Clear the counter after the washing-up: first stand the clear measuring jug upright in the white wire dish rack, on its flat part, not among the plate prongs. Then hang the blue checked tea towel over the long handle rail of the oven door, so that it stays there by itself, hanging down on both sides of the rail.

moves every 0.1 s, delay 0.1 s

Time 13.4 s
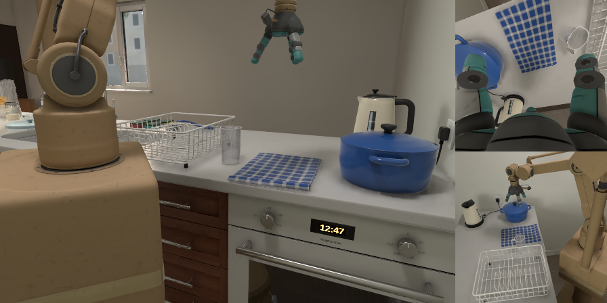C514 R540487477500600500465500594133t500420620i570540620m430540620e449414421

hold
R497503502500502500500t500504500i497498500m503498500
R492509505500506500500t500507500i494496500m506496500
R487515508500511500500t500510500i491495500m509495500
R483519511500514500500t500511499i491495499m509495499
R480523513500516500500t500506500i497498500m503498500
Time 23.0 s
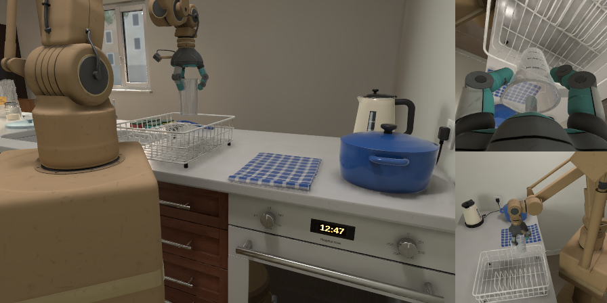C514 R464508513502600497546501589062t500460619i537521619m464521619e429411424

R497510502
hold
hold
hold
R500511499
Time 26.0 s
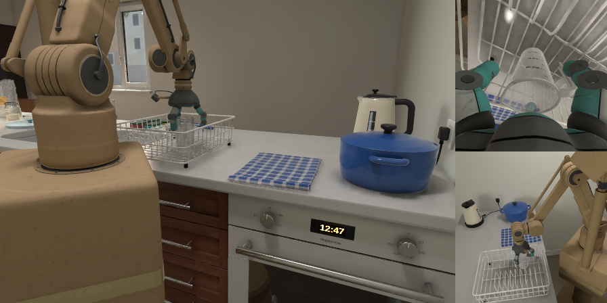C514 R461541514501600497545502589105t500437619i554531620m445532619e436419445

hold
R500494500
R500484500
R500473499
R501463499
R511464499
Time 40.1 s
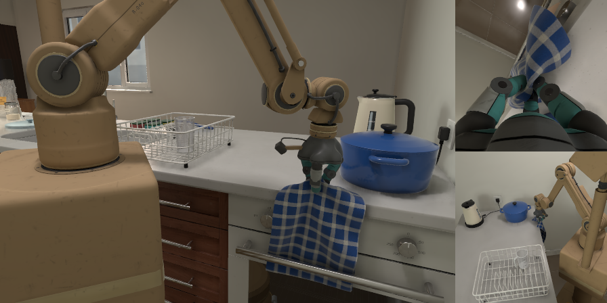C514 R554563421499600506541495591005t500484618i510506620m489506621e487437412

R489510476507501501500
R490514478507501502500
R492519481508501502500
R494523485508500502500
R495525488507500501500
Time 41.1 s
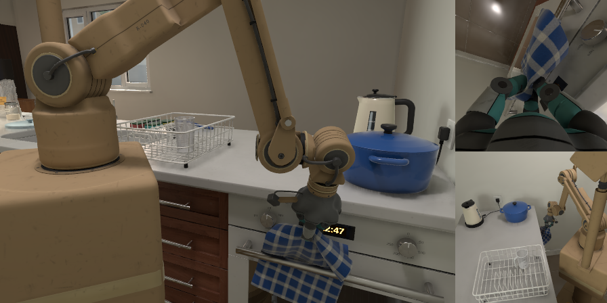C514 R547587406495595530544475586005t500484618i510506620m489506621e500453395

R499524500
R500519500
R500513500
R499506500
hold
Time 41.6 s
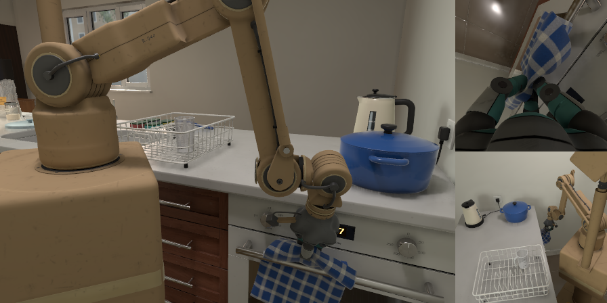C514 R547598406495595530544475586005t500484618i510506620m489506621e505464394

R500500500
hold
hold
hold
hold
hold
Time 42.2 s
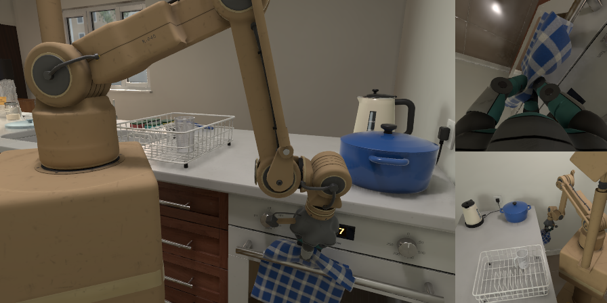C514 R547598406495595530544475586005t500484618i510506620m489506621e505464394

hold
R500501500
R500506500e500507499
R500513500e499514499
R500520500e500520499
R500524500e502524499
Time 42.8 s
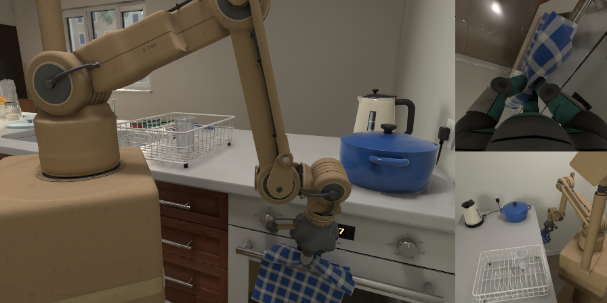C514 R547602406495595530544475586005t500484618i510506620m489506621e505468394

R500527500e503527499
R500525500e501526499
R499522500e500523499
R499521499e500522499
R500522499e500523499
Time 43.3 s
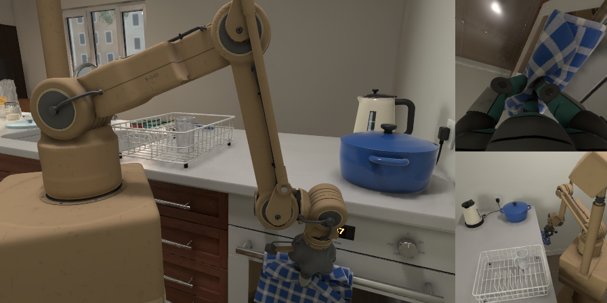C514 R547616406495595530544475586005t500484618i510506620m489506621e506481394

R500522500e500522500
R500519500e500520500
R500516500e499517500
R500512500e498513500
Re499506500
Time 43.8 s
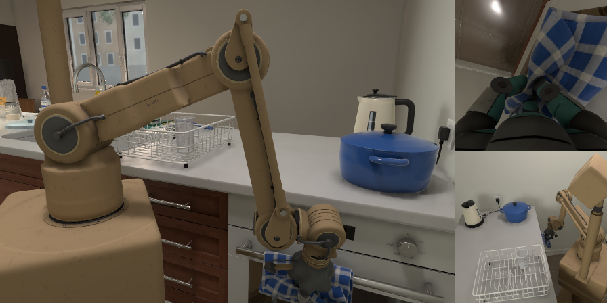C514 R547627405495595530544475586005t500484618i510506620m489506621e505492394

hold
hold
R499501500
hold
hold
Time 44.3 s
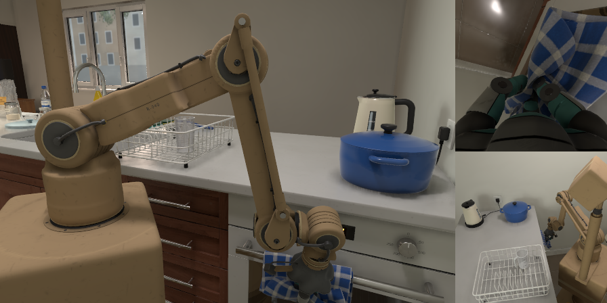C514 R547627405495595530544475586005t500484618i510506620m489506621e505494394

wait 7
R502501504
R504502509
R505503511
R505503510
R504502508
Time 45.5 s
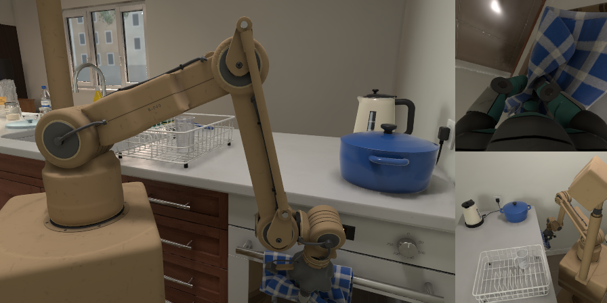C514 R548628409495595530544475586005t500484618i510506620m489506621e506495396

R502501506
R501500503
R500500501
hold
hold
hold
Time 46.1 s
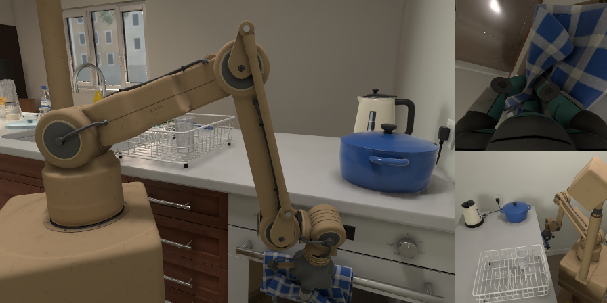C514 R549629411495595530544475586005t500484618i510506620m489506621e506496398

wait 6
Rt500508494i484491487m515491488
Rt500490500i505503503m494503503
Rt500486503
Rt500472509
Rt500472507i506503503m494503503
Rt500471503i506503502m494503502
Rt500471498i506503502m494503502
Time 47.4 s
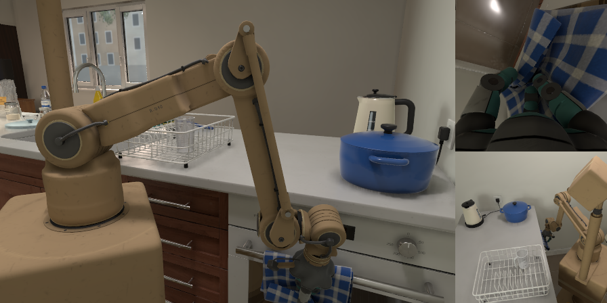C514 R549629411495595530544475586028t500460626i513508622m484509623e506496398

Rt500471495i506503502m494503502
Rt500473492i506503502
Rt500480492m494503502
Ri506503502m494503502
Rm494503502
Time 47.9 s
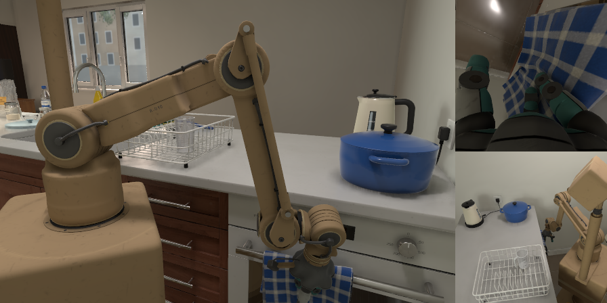C514 R549629411495595530544475586059t500420620i516509623m481511624e506496398

Ri506503502m494503501
Rm494503501
Ri506503502m494503501
Ri506503502
Ri506503502m494504502
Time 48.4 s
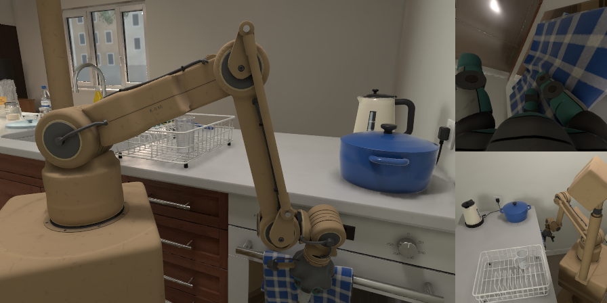C514 R549629411495595530544475586068t500415617i518511624m477513626e506496398

Ri506503502
Ri506503502m494503502
Ri506503502m494503501
Ri506503502m494503501
R500500501500499500500m494503501
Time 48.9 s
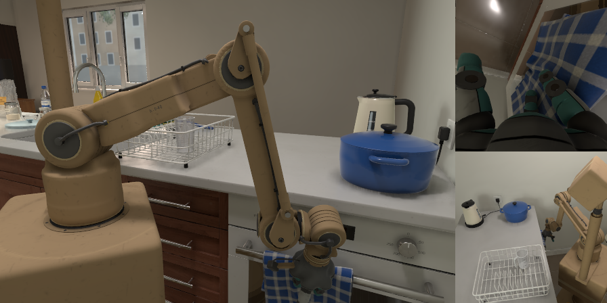C514 R549629411495595530544475586075t500415617i523513626m472516627e506496398

Ri506503502m494503501
Rm494503501
Ri506503501m494503501
R501499502i506503501m494503500
Rm494503500
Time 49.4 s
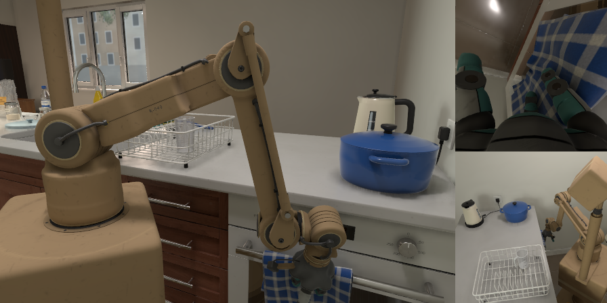C514 R549629411495595531544474586081t500415617i526515627m467519628e506496398

Rm496502500
Ri506504501m499501500
Rm500500499
Ri506503501
Ri506503501m500500499
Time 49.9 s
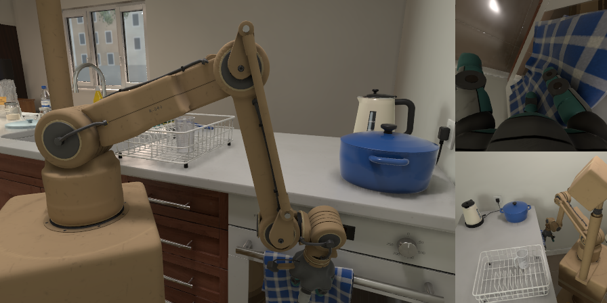C514 R549629411495595531544474586083t500415617i529517627m468518627e506496397

Rm501500499
Ri506503501m501499499
hold
Rm501500499
Ri506503501m500500499
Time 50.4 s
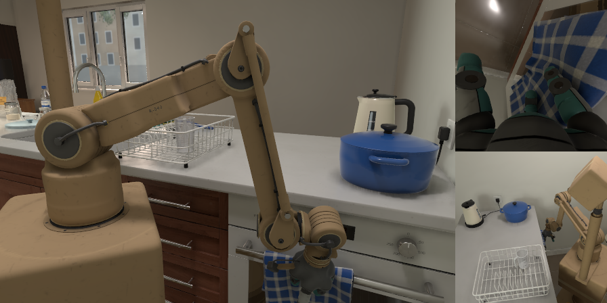C514 R549629411495595531544474586080t500415617i530518628m474515625e506496397

Rm500500499
Rm500500499
Rm500500499
Rm500500499
Rm500500499
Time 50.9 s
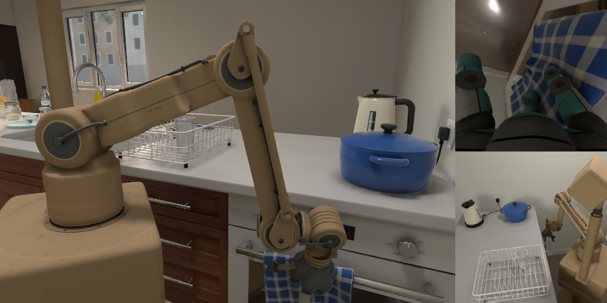C514 R549629410495595531544474586076t500415617i530517627m478513622e506496397

Rm500500498
hold
hold
Rm498501500
hold
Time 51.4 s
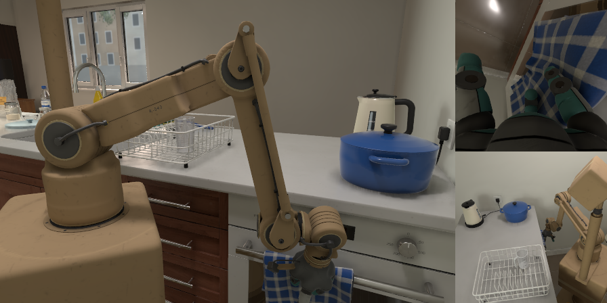C514 R549629410495595531544474586074t500415617i530517627m481511619e506496397

hold
hold
hold
hold
hold
hold
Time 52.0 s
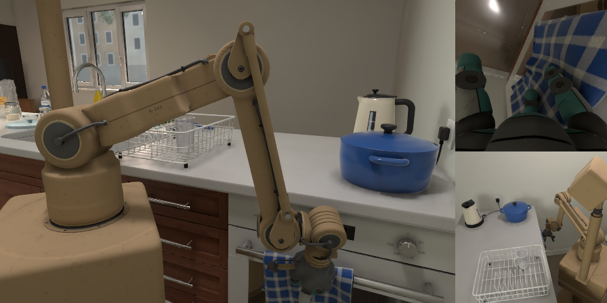C514 R549629410495595531544474586073t500415617i530517627m482511618e506496397

hold
R498497498
R495494492
R492491483i505503500
R489486475
R487475472i501501500
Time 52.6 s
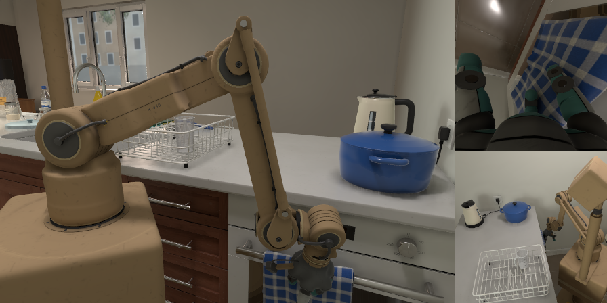C514 R547627407495595530543475586079t500415617i535520628m479512619e505494395

R487463473i498499499
R490454480i497498499
R494450487
R496452492i496498499
R497457494i496498499
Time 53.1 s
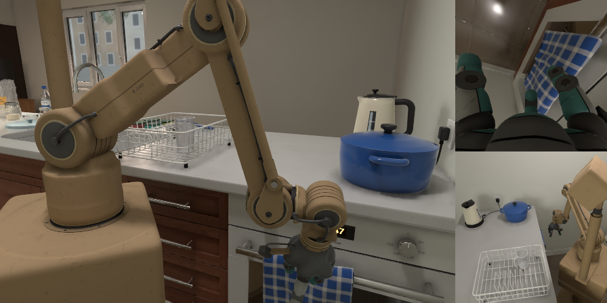C514 R542606394495595530544475586078t500415617i533519627m479512620e493475389

R498467495i496498499
R499478496i497498499
R500489498i498499499
Ri498499499
Ri498499498
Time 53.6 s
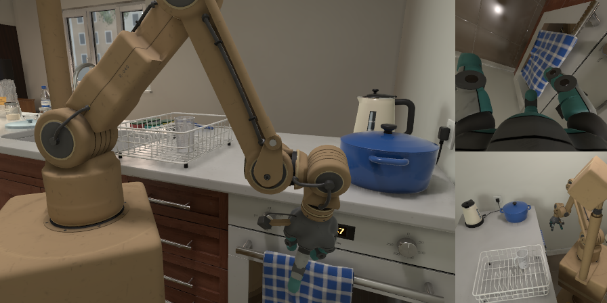C514 R541591392495595530544475586074t500415617i529517626m479512620e483464390

Ri498499498
Ri498499498
Ri497498498
Ri496498497
Ri496498497
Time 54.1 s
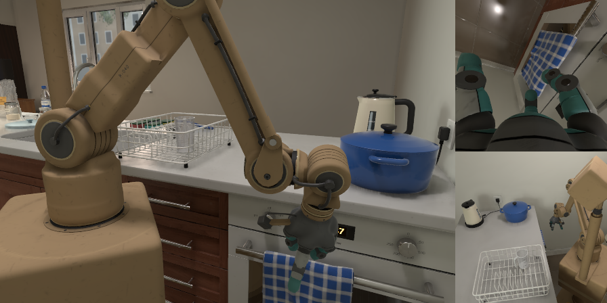C514 R541591392495595530543475586072t500415617i526515623m479512620e483464390

Ri497498497
hold
hold
hold
hold
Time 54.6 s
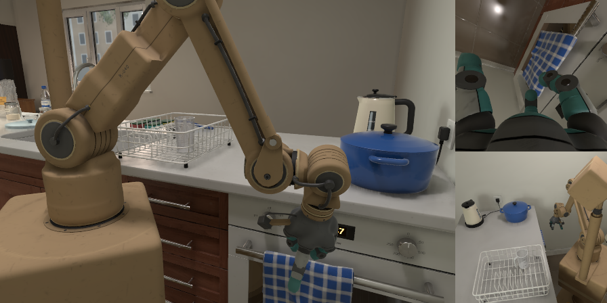C514 R541591392495595530543475586069t500415617i521512619m479512620e483464390

hold
hold
hold
hold
hold
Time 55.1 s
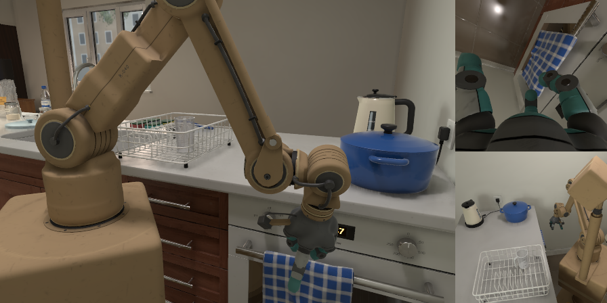C514 R541591392495595530543475586069t500415617i521512619m479512620e483464390

hold
hold
hold
hold
hold
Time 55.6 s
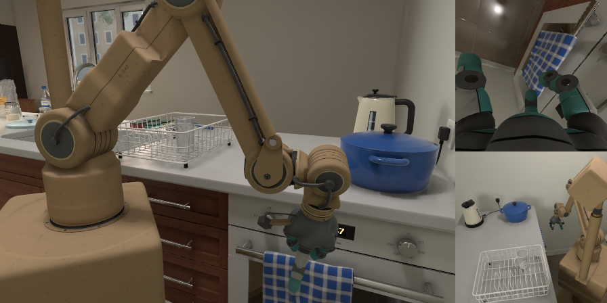C514 R541591392495595530543475586069t500415617i521512619m479512620e483464390

hold
hold
hold
hold
hold
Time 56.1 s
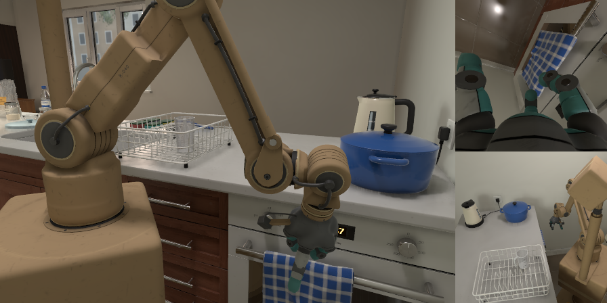C514 R541591392495595530543475586069t500415617i521512619m479512620e483464390

done
